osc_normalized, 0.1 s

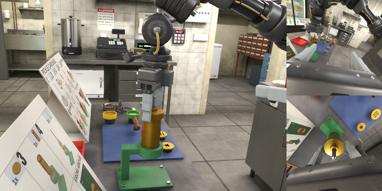R 611 -156 203, 0 0 -100, -66 -75 0, 69. L 447 83 329, 7 -99 -15, -99 -8 8, 110. Camera 836 415 431, -31 -91 -29, -95 31 5

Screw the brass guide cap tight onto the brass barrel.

[0.000, 0.000, 0.000, 0.000, 0.001, 0.345, -0.25, 0.000, 0.000, 0.000, 0.000, 0.000, 0.000, -1.00]
